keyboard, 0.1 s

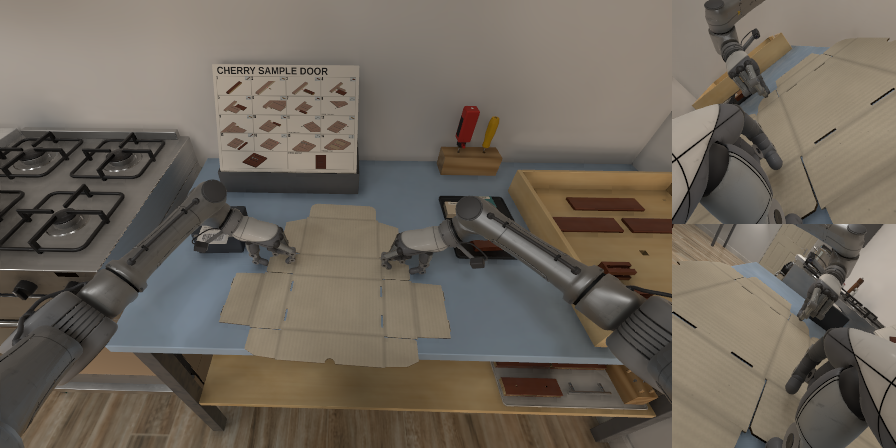R 159 658 498, -25 97 2, -97 -25 8, 30, tips 14 18 123, 17 80 123, 7 47 80, -11 43 72. L -149 658 520, 25 97 -2, -97 25 7, 30, tips 14 -17 122, 17 -81 123, 6 -47 80, -11 -43 71. Base. Camera 670, 0 70 71, 100 0 0

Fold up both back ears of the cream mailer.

R> d6 r4 w5 x15 thumb 0 1 0 L> d7 r5 w4 x15 thumb 0 -1 0
